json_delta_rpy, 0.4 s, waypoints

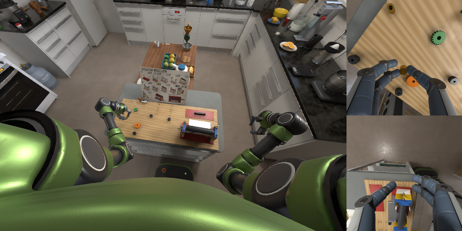R 425 -441 1164, 0 0 -100, -99 -14 0, 32, tips 0 -25 146, 12 24 146, -12 24 147. L 478 446 989, 0 1 -100, 64 -77 0, 14, tips 0 13 146, 12 -22 147, -12 -14 147. Base. Head 8 62. Camera 97 8 1825, 47 6 -88, 13 -99 0

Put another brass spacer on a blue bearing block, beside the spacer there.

{"right": {"position": {"x": 0.3, "y": 0.1, "z": 0.0}, "grip": 0.27, "thumb": {"thumb_x": 0.0, "thumb_y": -0.1, "thumb_z": 0.0}, "index": {"index_x": 0.0, "index_y": -0.1, "index_z": 0.1}, "middle": {"middle_x": 0.0, "middle_y": -0.4, "middle_z": -0.1}}, "left": {"position": {"x": -33.9, "y": -152.9, "z": 49.2}, "rotation": {"roll": -0.1, "pitch": -0.1, "yaw": -7.8}, "grip": 0.00, "thumb": {"thumb_x": 0.0, "thumb_y": -2.9, "thumb_z": -1.0}, "index": {"index_x": 0.0, "index_y": 0.1, "index_z": 0.1}, "middle": {"middle_x": 0.0, "middle_y": 6.7, "middle_z": -2.4}}, "base": {"forward": 0.0, "left": 0.2, "turn_left": 0.0}}
